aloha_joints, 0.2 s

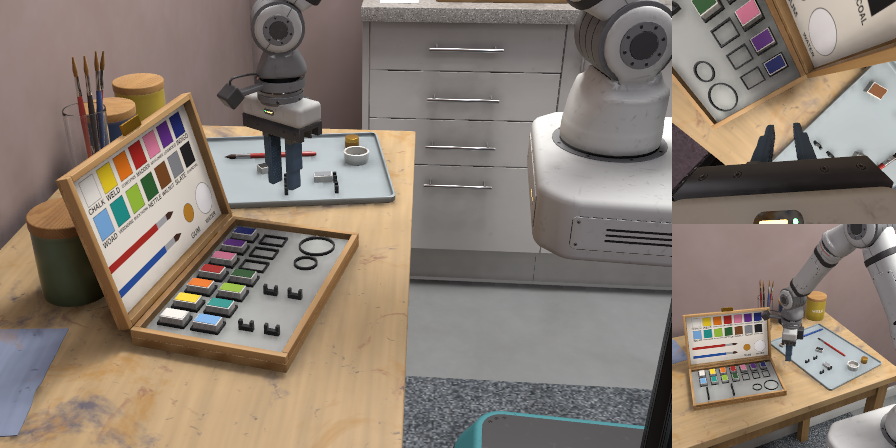R joints -17 32 113 1 35 -43, 526 142 73, 0 0 -100, 86 -50 -1, 26. Torso joints 541. Base. Camera 256 1203 562, 16 -87 -46, -98 -18 -1
[-0.294, 0.567, 1.970, 0.009, 0.608, -0.759, 0.23, 0.541, 0.000, 0.000, 0.000]

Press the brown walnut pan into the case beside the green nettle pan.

[-0.214, 0.595, 1.913, -0.006, 0.633, -1.149, 0.23, 0.541, 0.000, 0.000, 0.000]
